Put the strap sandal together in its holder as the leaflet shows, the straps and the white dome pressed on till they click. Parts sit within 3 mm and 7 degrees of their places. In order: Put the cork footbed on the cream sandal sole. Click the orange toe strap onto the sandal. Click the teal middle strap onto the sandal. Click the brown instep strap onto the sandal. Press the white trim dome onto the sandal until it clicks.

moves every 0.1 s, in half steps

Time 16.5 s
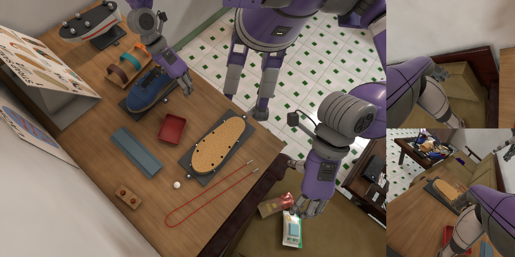C568 R490664365501600498581499441096t515488623i521606624m504606626r488607622e472563425 L567638270500600500508500600096t515512623i521394624m504394625r487393622e638610321

R415500600e527494566
R420500599504496502500e526496553
R424502602504496502500e523498545
R428504604503496501500e521504539
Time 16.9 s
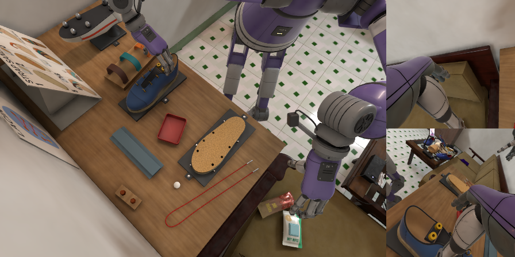C568 R474664386500600499582499443096t515488623i521606624m504606626r488607622e478563438 L567638270500600500508500600096t515512623i521394624m504394625r487393622e638610321

R428508608e516508535
R433514608504498502500e507514529
R435524608504498502500e498522523
R442538604e489534517
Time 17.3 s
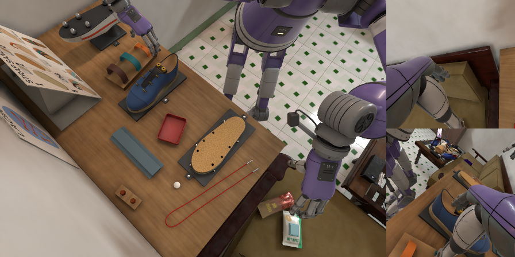C568 R460668408500600499583499444096t515488623i521606624m504606626r488607622e480566446 L567638270500600500508500600096t515512623i521394624m504394625r487393622e638610321

R452558590503498501500e481546511
R463570571e473552503
R479560541e477542498
R492542517e485526496
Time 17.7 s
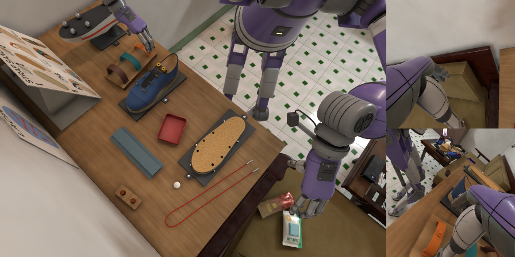C568 R454681421501600499583499445096t515488623i521606624m504606626r488607622e475577447 L567638270500600500508500600096t515512623i521394624m504394625r487393622e638610321

R497522507e492512496
Re498502497
hold
hold
hold
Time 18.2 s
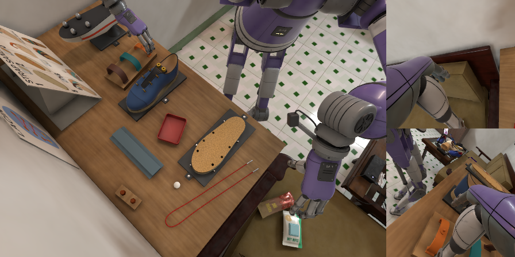C568 R453682421500600500583500445096t515488623i521606624m504606626r488607622e474578446 L567638270500600500508500600096t515512623i521394624m504394625r487393622e638610321

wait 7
Ri501500500r500498500
Ri502500500r500479501
Ri502500500m501500500r501448487
Ri502500500m502500500r502438457
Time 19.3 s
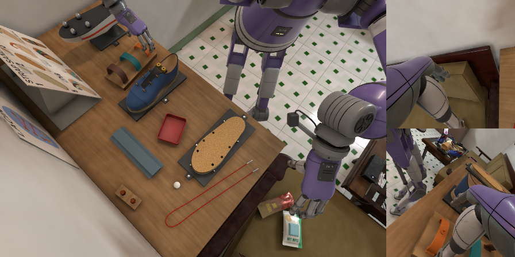C568 R453682421500600500583500445096t515488623i523606624m505606626r488568617e474578446 L567638270500600500508500600096t515512623i521394624m504394625r487393622e638610321

Rr502458447
Rr502485460
hold
Rr500500494
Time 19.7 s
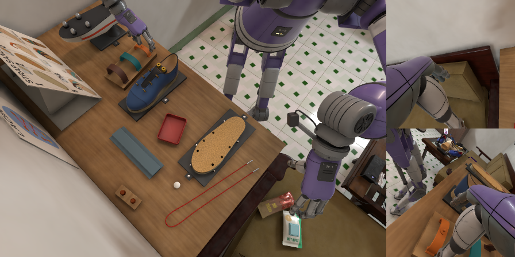C568 R453682421500600500583500445096t515488623i523606624m506606625r490540568e474578446 L567638270500600500508500600096t515512623i521394624m504394625r487393622e638610321

hold
hold
hold
R501512497500498500500t500510502i500492501m500496500
R501526494i500491501m500491500
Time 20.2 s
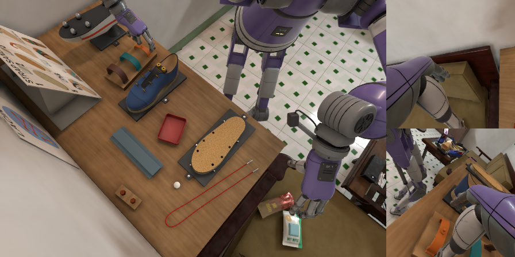C568 R454683421500600500584500445096t515489623i523604625m506605625r490540566e474579446 L567638270500600500508500600096t515512623i521394624m504394625r487393622e638610321

R501540497i500492501m500496500
R499544498m500496500
R500540500m500499500
R500528500t500506501i500497501m500497500r500500499
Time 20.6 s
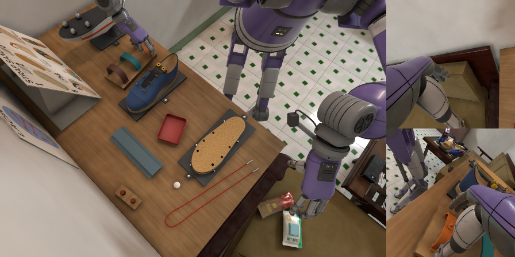C568 R454692420500600500584500446085t515498625i523596626m506599625r490540566e470585444 L567638270500600500508500600096t515512623i521394624m504394625r487393622e638610321

R500514500t499500500i501500500m500497500r500500501
Rt500503500i500499500m500498500r500501500
Rt500497499i500501499r500500501
Rt500502500m500498500
Rt500498500m500499500
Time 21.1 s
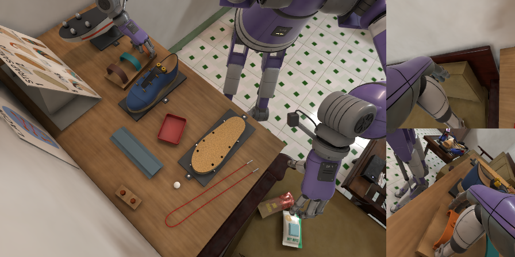C568 R454694420500600500584500446080t515500625i524595625m506595625r490540566e470586444 L567638270500600500508500600096t515512623i521394624m504394625r487393622e638610321

Rt500502500i500497500m500498500
Rt500503500i500494500m500495500
hold
Rt500503500i500494500m500495500
